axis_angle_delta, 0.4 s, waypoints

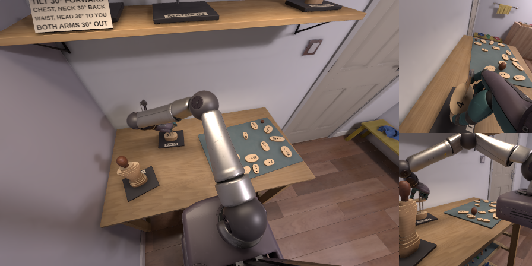R 619 201 137, 45 -4 -89, -8 -100 1, 53, tips 15 1 125, 15 93 126, 6 45 63, -10 43 56, -22 42 51. Base. Camera 17 139 805, 61 -13 -79, -21 -98 0

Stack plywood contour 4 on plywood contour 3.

position: -0.1 0.0 -7.2; rotation: 0.84 -0.15 0.52 0.1; gripper: 3.8; thumb: 0.0 1.2 0.1; index: 0.1 -1.3 0.1; middle: 0.0 0.0 0.0; ring: 0.0 0.0 0.0; little: 0.1 -0.1 0.1
base: 0.0 0.0 0.0
